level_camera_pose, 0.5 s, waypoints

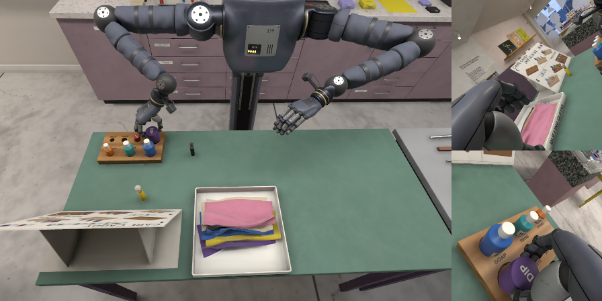R -281 750 644, 2 100 1, -90 2 -43, 45, tips 15 16 124, 24 76 126, 6 76 126, -10 42 56, -22 42 51. L 219 621 561, -44 84 -32, 71 54 45, 65, tips 15 -7 124, 21 -87 126, 4 -87 125, -12 -88 121, -27 -89 109. Base. Camera 826, 2 80 59, 100 -3 0
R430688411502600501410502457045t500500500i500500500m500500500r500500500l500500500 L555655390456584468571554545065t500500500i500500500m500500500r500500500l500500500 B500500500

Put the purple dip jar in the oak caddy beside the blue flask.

R429688411503600502410504456030t500518496i499491499m501491497r500501500 Ll500499500
